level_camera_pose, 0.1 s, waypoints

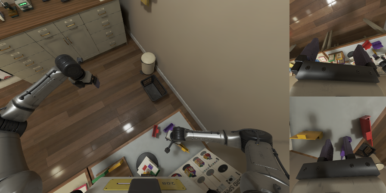R 191 831 -26, -8 98 -18, -90 0 44, 30. L -326 542 278, 0 100 0, 100 0 0, 94. Base. Camera 985, 0 94 35, 100 0 0
R548708244492598482410500544030 L419636320500600500600500500094 B500500500

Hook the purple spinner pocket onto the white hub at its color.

R555713269508598481407500464030 L418636319
